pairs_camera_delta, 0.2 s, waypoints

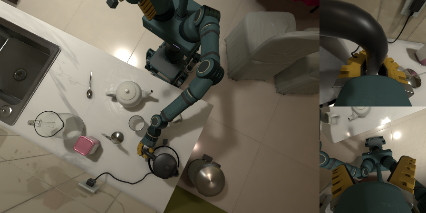R -81 -349 670, 0 16 99, -81 -59 9, 87. L -88 247 985, -44 87 21, -88 -46 7, 0. Camera 1124, 0 -16 -99

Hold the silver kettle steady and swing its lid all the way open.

R: position x=+0 y=+0 z=+0 | L: position x=-1 y=-1 z=+0 rotation rx=+0.0 ry=+0.1 rz=+0.5
